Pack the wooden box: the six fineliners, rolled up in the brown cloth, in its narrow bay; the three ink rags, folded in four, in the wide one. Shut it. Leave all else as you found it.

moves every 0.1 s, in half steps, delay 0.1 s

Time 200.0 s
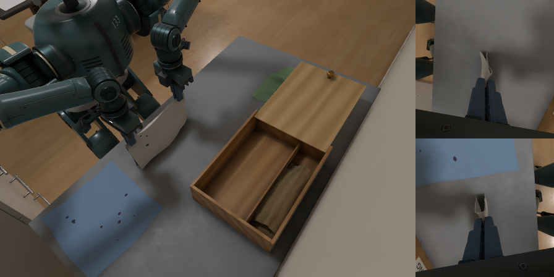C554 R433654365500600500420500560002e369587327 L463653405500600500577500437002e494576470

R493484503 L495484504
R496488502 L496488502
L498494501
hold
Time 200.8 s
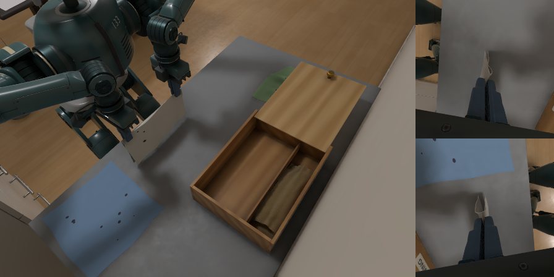C554 R432651365499600500420500560002e367585328 L462650406500600500577500437002e493575471

hold
hold
hold
hold
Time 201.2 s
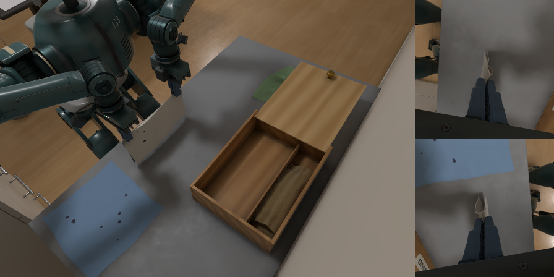C554 R432651365499600500420500560002e367585328 L462650406500600500577500437002e493575471

hold
hold
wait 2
R502504499 L502506499
R505510498 L505512496
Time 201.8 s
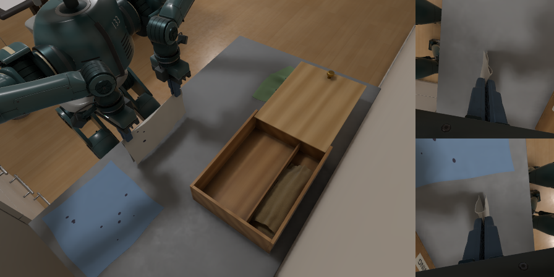C554 R432651365499600500420500560002e367585328 L462650406500600500577500437002e493575471

R511516495501498497500 L509516491
R516518491 L513518490
R518516486500500500500 L517518488500498500500
R520514485 L520516487
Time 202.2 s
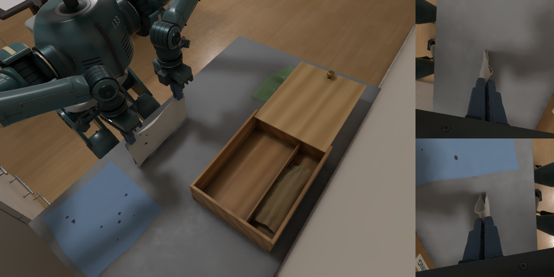C554 R434654364500600500420500560002e368586327 L464653405500600500577500437002e494576470

R520514485 L520514487
R520514485 L520514485
R520514487 L520514485
R520514487 L520514487
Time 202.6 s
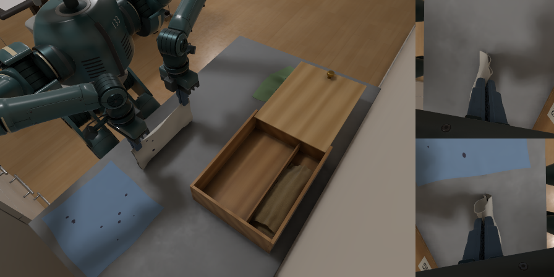C554 R438657361500600500420500560002e372588327 L468656402500600500578500437002e495579468

R520516485 L520516487
R518516486 L520516485
R518516486 L518516486
R518518487 L518518487
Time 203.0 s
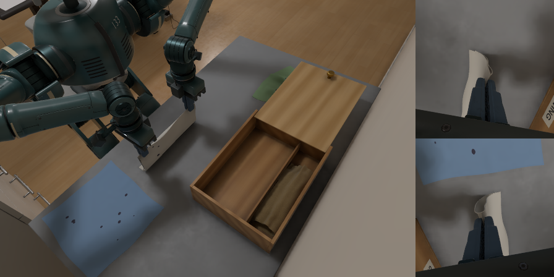C554 R442660358500600500420500560002e375590326 L472660398500600500578500437002e496581466

R518518487 L518520487
R517520488 L517520488
R516520486 L517520488
R516520486 L517520488
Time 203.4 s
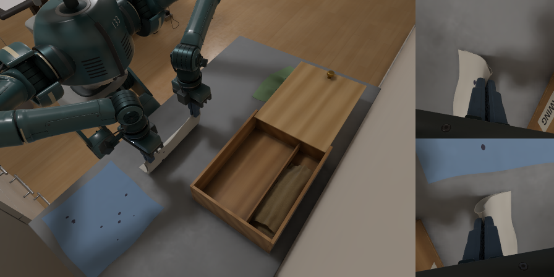C554 R446665355500600500420500560002e378592326 L476664396500600500578500437002e497584463

R517520488 L517520488
R517520488 L517520488
R517520488 L517520488
R515520489 L517520488499500498500
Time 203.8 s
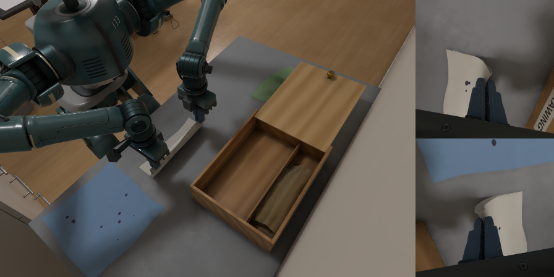C554 R450669352500600500420500560002e381594326 L480668393500600500578500437002e498588461

R515520489 L515520489
R517520488 L515520489
R517520488 L517522488
R515522489 L515522489
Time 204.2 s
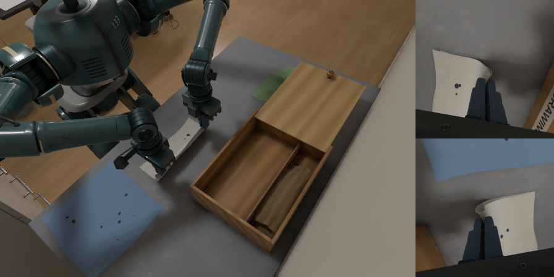C554 R453673350500600500420500560002e384597326 L483673391501600500578499437002e498591459

R514522487e514506502 L515522489
R514520487 L515520489
R514518492 L514520492
R510516493 L512516493
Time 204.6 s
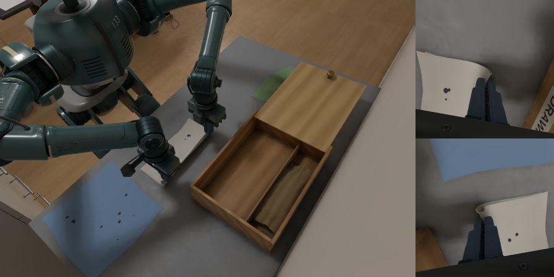C554 R457678347500600500420500560002e388599326 L486677388500600500578500437002e499594456

R508512494 L508512494
R507508495 L505508496
L504504498
L502500499
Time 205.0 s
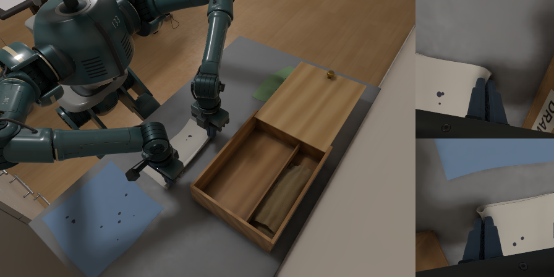C554 R459681346500600500420500560002e390600326 L488680387500600500578500437002e499596455

R500500500
hold
R500500500500500500527 L500500500500500500525
R500498500 L500498500
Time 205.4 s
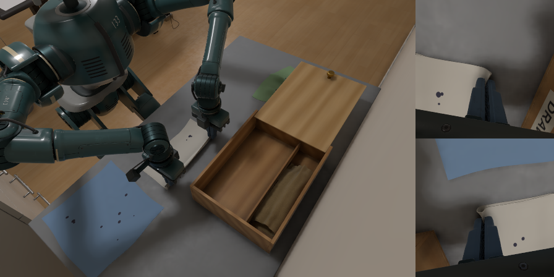C554 R459681346500600500420500560004e390601326 L489680387500600500578499438002e499596455

R502494499 L502494499
R504492498 L502492499
R502492499 L502492499
hold
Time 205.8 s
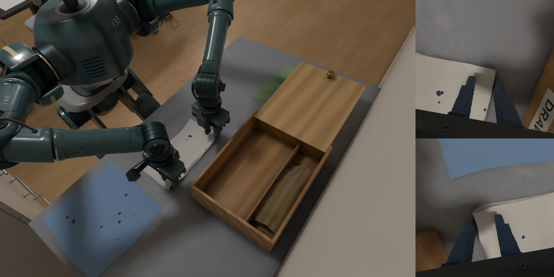C554 R459680346500600500420500560029e390600327 L489679387500600500578499438027e499596455

hold
hold
R500486500 L500486500
R501468502 L501470502
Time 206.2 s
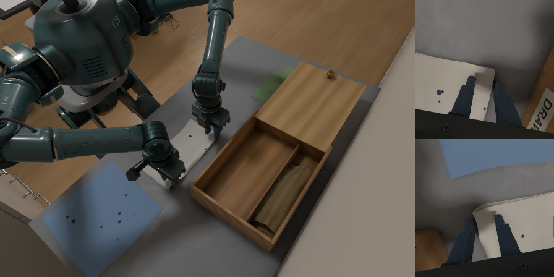C554 R459679346500600500420500560029e390600327 L489679386500600500578499438027e499596455

R501456506500498500500 L502456505500502500500
R500454511500492500500 L502450510501506502500
R502468514500486500500 L501458517501510502500
R505484515499480498500 L502472523500516500500
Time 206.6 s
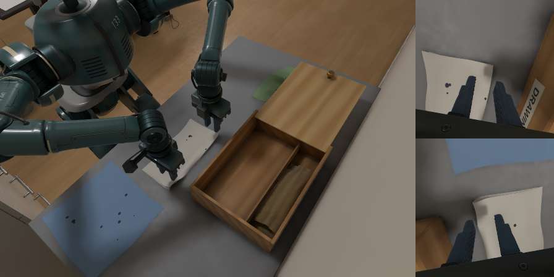C554 R459670348500600500417500556029e388597327 L489669388500600500576500435027e499592458

R503496516498476501500 L503484527502520499500
R503498516498474501500 L501488528502522499500
R504498518499474498500 L501488528500524500500
R503496516499474498500 L502488530501524502500
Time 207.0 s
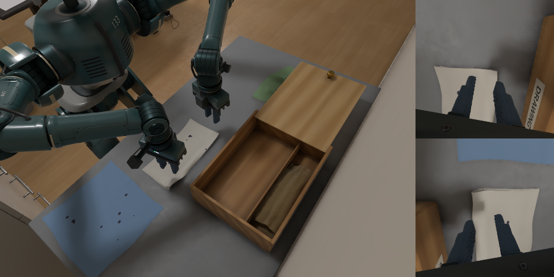C554 R460669351500600499409501541029e390596328 L490665394500600500565500424027e500590464

R503496516500474500500 L502490530501524502500
R504498518500474500500 L501490528500522500500
R504498518499474498500 L502488530500522500500
R504496518497474499500 L502488530501524502500
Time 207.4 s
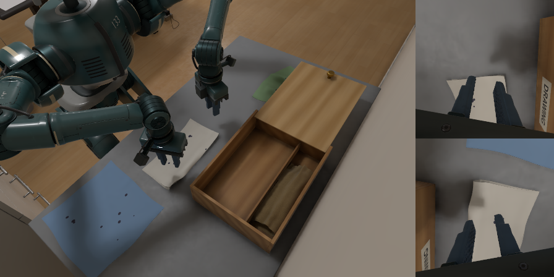C554 R461668355501600499402501522029e391596328 L490663400500600500551500414027e502589471

R503496516498476501500 L501490528501524502500e501494528
R503496516500476500500 L501490526500522500500
R503496516499474498500 L500492524500522500500
R504496518499474498500e507492506 L501492522500524500500
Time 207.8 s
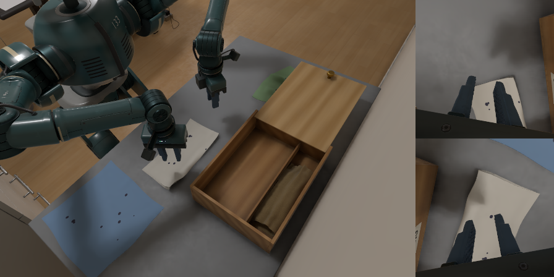C554 R461667359502600499400502503029e392596329 L490660406500600500535500406027e502588477

R504498518499474498500 L501494517502524499500
R503498516498476501500 L499496513502522499500
R502500514498476501500 L499496513500522500500
R504502514499474498500 L500496515500524500500
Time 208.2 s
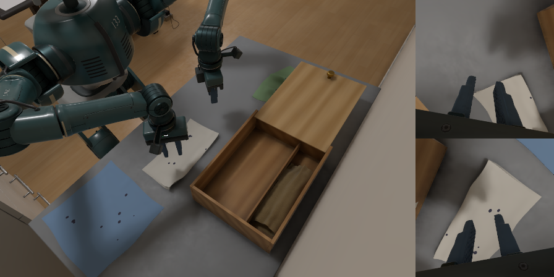C554 R462667362502600498401502484029e394595330 L490659410500600501518501402027e503588481

R502504514499474498500 L498496516501524502500
R501504513498476501500 L498496514501522502500
R502506514498474501500 L498496516500522500500
R502506514498474501500 L498494514500522500500
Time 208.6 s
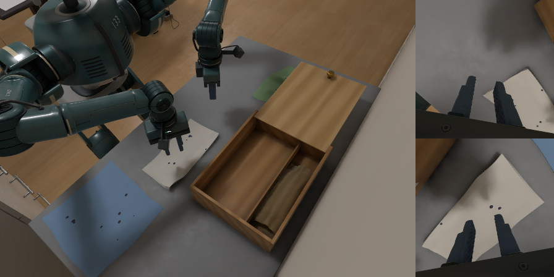C554 R462668365503600497406502465029e395595331 L490658413500600500501501400027e503589485

R501506513497476499500 L499494513500524500500
R501506513497476499500 L499496513500524500500
R501506513500474500500 L498496516500522500500
R503504512500474500500 L498496516500522500500
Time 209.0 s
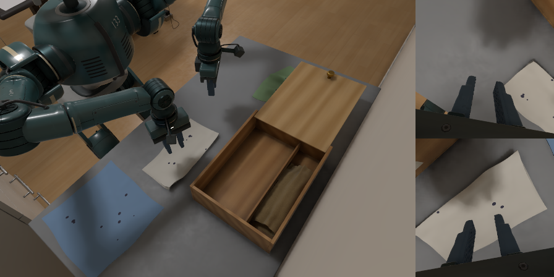C554 R463669368504600496415501448029e397596331 L490657416500600500483500401027e504590488

R503504512497474499500 L500494515500524500500
R502504514497474499500 L499496513501524502500
R502506514498476501500 L499496513501522502500
R501506513498476501500 L498496514500522500500
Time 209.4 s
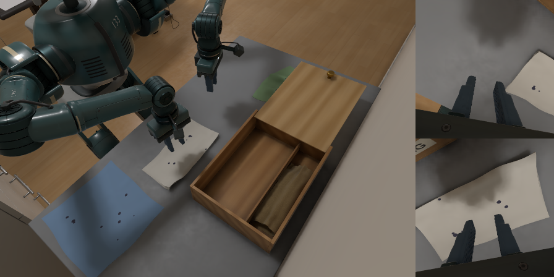C554 R463670371505600496426501432029e399597332 L490656420499600500466500406027e504591492

R500504511500478500500 L499496513500520500500
R500504511500482500500 L500496511500518500500
R501504508500486500500 L499498507500514500500
R502502505499490498500 L499498507500508500500
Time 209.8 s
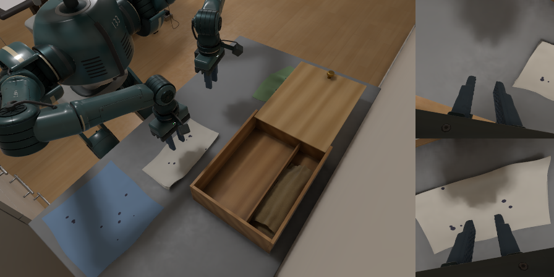C554 R463671373505600496438500422029e400598332 L490655422500600500453500412027e504592495

R501500502 L500498504500504500500
R500500500500498500500
hold
hold
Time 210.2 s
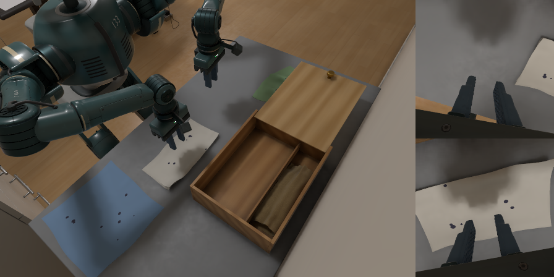C554 R463671374506600496440500420029e401598333 L489655423500600500450500413027e504592496

R500508500500500500503
R503518501
R504526500501500502500
R506530499
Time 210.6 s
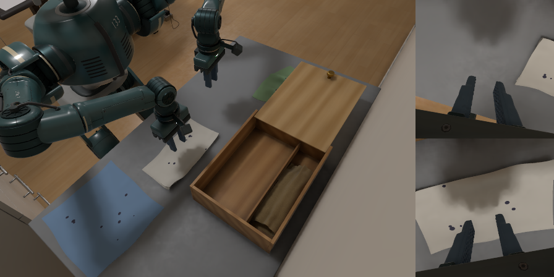C554 R464674374506600496441500420032e401599333 L489655423500600500450500413027e504592496

R506530499501500502500
R504530500e511508506
R504526500 Le497494499
R503516501
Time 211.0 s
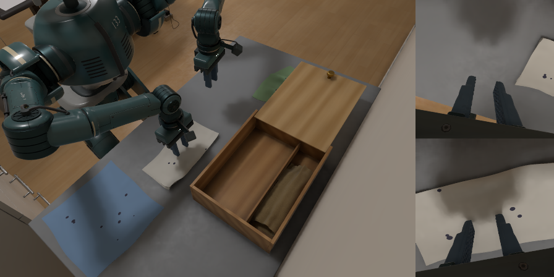C554 R465680374504600496441500420032e404602333 L489655423500600500450500413027e504592496

R500510500501500502500
hold
hold
hold
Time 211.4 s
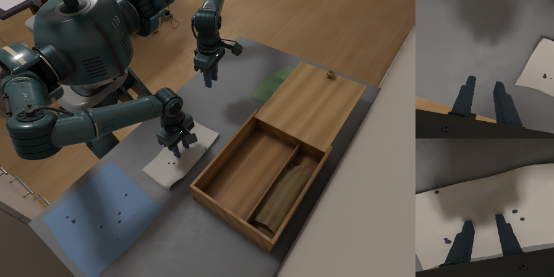C554 R465682374503600497441499420032e405603334 L489655423500600500450500413027e504591496

R502500499
R502504499
R500508500
R500508500
R500508500
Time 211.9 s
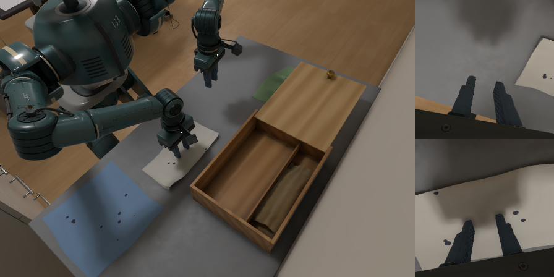C554 R465683374503600497441500420032e405604334 L489655423500600500450500413027e504591496

R500508500
R500508500
R499508498500500500497
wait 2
R500508500498500501509
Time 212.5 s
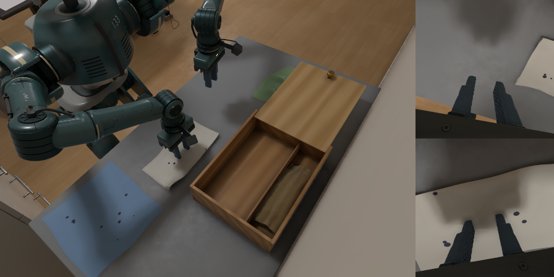C554 R465684374504600497441500420032e405604334 L489655423500600500450500413027e504591496

hold
R499508498500500500490
R499508498
hold
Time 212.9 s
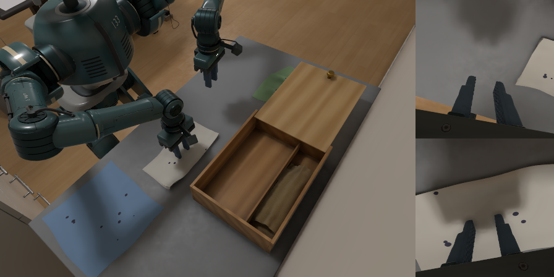C554 R466684374504600497441500419025e405604334 L489655423500600500450500413027e504591496

R498508501500500500509
hold
hold
hold
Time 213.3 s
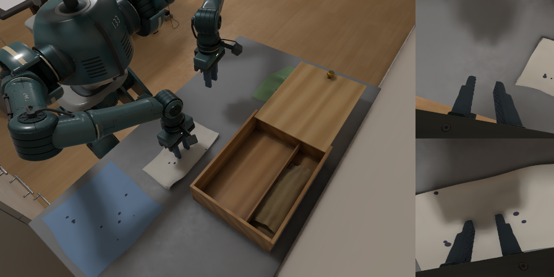C554 R466684374504600497441500419031e405604334 L489655423500600500450500413027e504591496

hold
R499508498499500503490
R499508498499500503490
R497508499500500500490
R497508499500500500490
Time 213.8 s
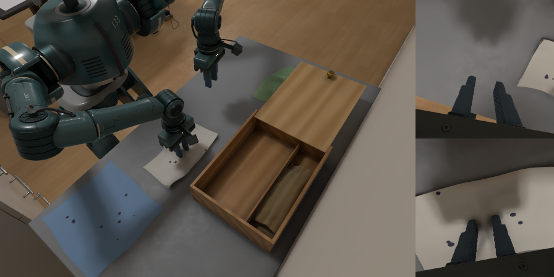C554 R466684374504600497441499419018e405604334 L489655423500600500450500413027e504591496

R497508499500500500491
R498508501500500500494
hold
hold
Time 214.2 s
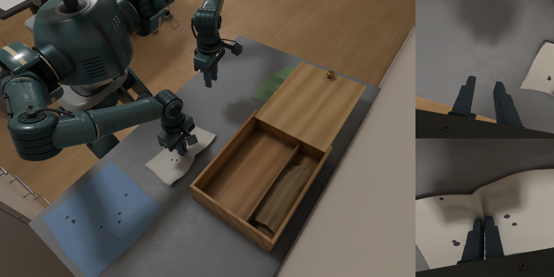C554 R466683374505600497441500419004e405604333 L489655423500600500450500413027e504591496

hold
hold
hold
hold
R497506499
hold
R497508499
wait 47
R500498500
R500492500
R500482500500500500495
R498472501
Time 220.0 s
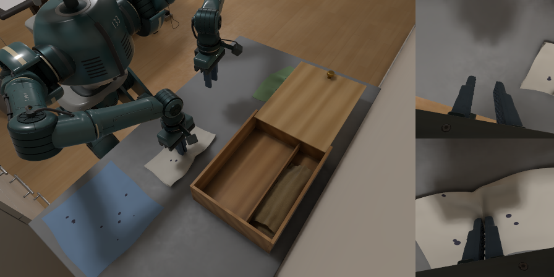C554 R466682374504600497441500419003e405604334 L489655423500600500450500413027e504592496

R500468500
R500468500
R500466500
R500466500
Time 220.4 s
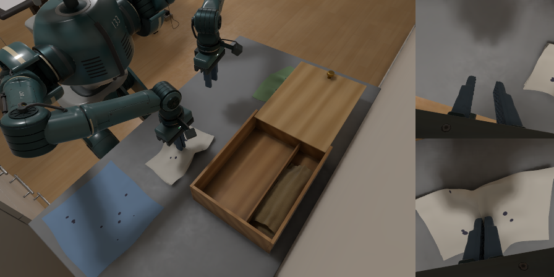C554 R465675374504600497441500420002e403601333 L489655423500600500450500413027e504591496

R502468499
R502468499
R502468499
R502466499
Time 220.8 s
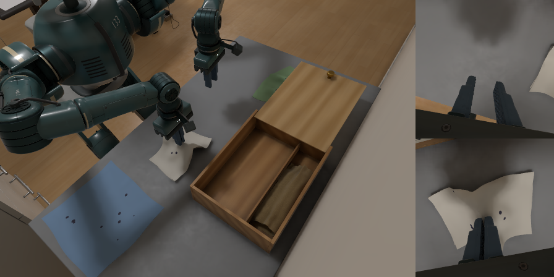C554 R466668374504600497441500419002e402598334 L489655423500600500450500413027e504591496

R502468499
R502468499
R504468498
R504468498
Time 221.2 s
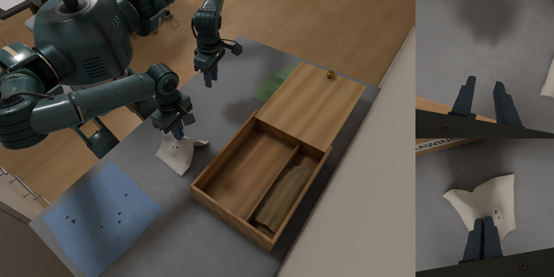C554 R466661374504600497441500420002e401595334 L489655423500600500450500413027e504591496

R504468498
R504466498
R502468499
R502468499
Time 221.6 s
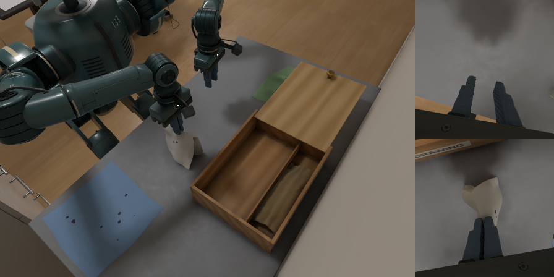C554 R467654373504600497441500420002e400592335 L489655423500600500450500413027e504591496

R501472497
R502476499
R502482499
R502488499
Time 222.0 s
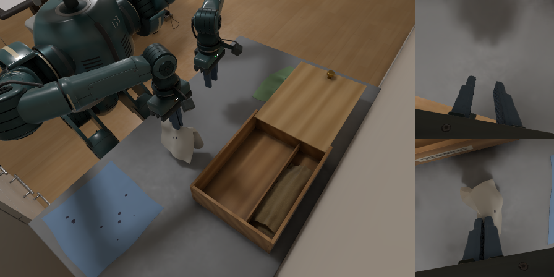C554 R467648373504600497441500420002e400590336 L489655423500600500450500413027e504591496

R502494499
hold
hold
hold
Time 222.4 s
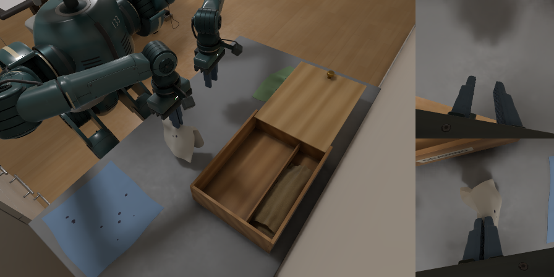C554 R467647373504600497441500420002e400589336 L489655423500600500450500413027e504591496

hold
hold
hold
hold
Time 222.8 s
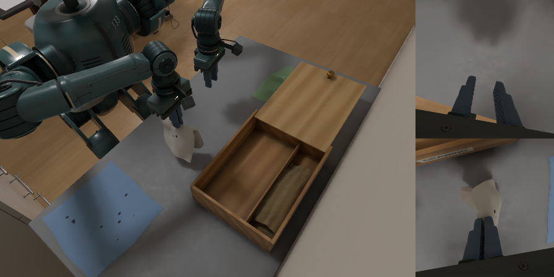C554 R467647373504600497441500420002e400589336 L489655423500600500450500413027e504591496

hold
hold
hold
R502492499
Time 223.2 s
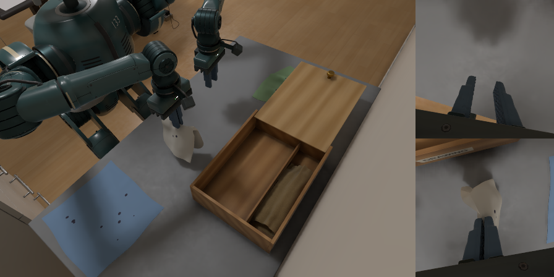C554 R467647373504600497441500420002e400589336 L489655423500600500450500413027e504591496

R505484498502500499500
R511476495504502498500
R515470494504502498500
R516464493503502497500
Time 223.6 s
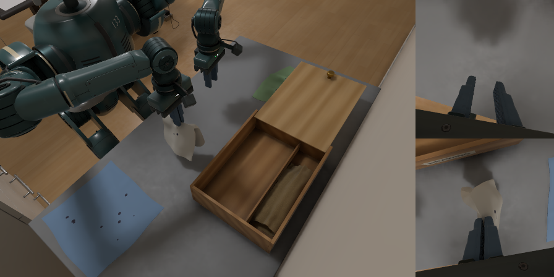C554 R469643372505600498440501420002e400589336 L489655423500600500450500413027e504591496

R515464495503502497500e500484509
R515468494504502498500
R516468493503500497500
R520470491505500496500
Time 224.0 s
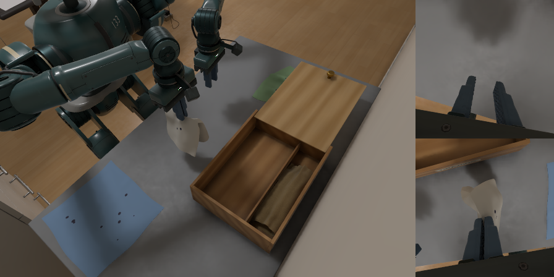C554 R472636371507600501439504421002e400586338 L489655423500600500450500413027e504591496

R522474490505502496500
R526482490505502496500
R528486490504500494500
R532492488506500493500
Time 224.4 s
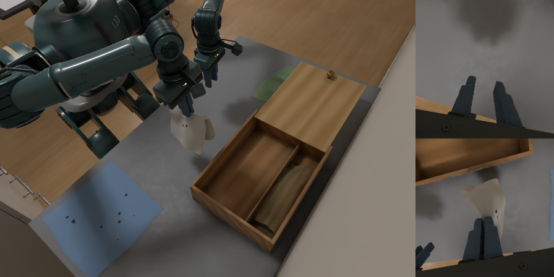C554 R478631369510599504439509421002e401585339 L489655423500600500450500413027e504591496

R536494486508500492500
R537496486508500492500
R537496486505502491500
R538498487505502491500
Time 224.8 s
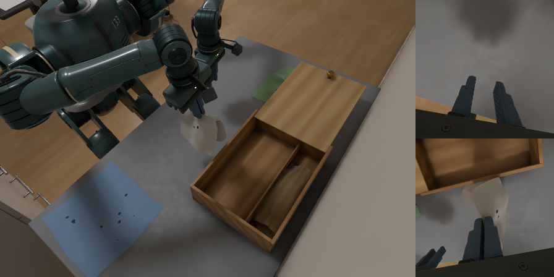C554 R485629366515598509439516422002e404588340 L489655423500600500450500413027e504591496

R536496488508500492500
R536498486508500492500
R537498486505500491500
R537498486505500491500
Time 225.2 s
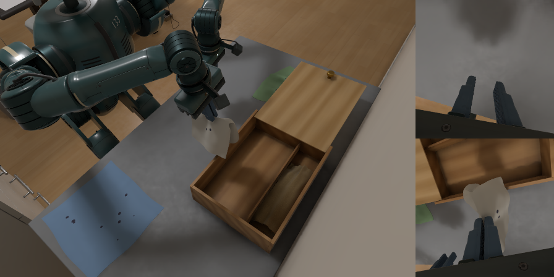C554 R493629363520597514440523423002e408590342 L489655423500600500450500413027e504591496

R537500486508500492500
R537500484508502492500
R536500486508502492500
R536502486508500492500
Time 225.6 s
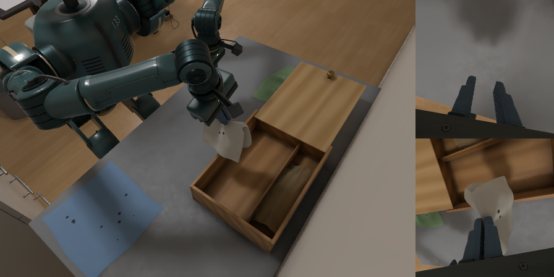C554 R501628360526595518441531425002e413593344 L489655423500600500450500413027e504591496

R537502486508500492500
R537502486508500492500
R536504486506500493500
R534506487506502493500
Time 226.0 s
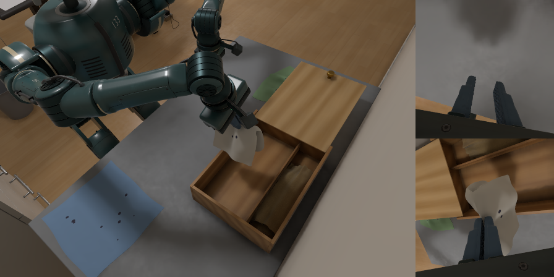C554 R509629357531592524443538427002e418596349 L489655423500600500450500413027e504591496

R534508487506502493500
R528510490506500493500
R522514495505500496500
R516514497503500497500
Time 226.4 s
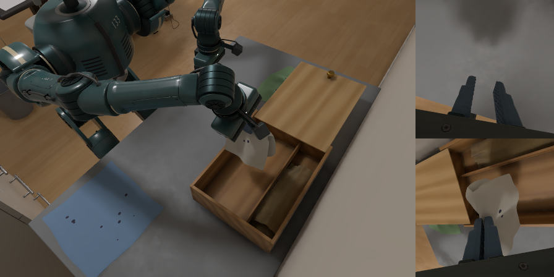C554 R515631355535590528445544429002e424600355 L489655423500600500450500413027e504591496

R510510498
R504504498502500499500
hold
hold
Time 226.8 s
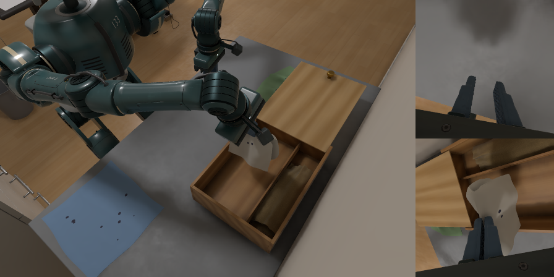C554 R517633354536589529445545430002e427602359 L489655423500600500450500413027e504591496

hold
hold
hold
hold
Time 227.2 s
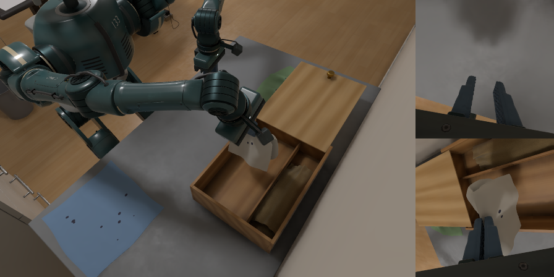C554 R517633355536589529445545430002e427602359 L489655423500600500450500413027e504591496

hold
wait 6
R503506501
R504510505502500499500
R506518508
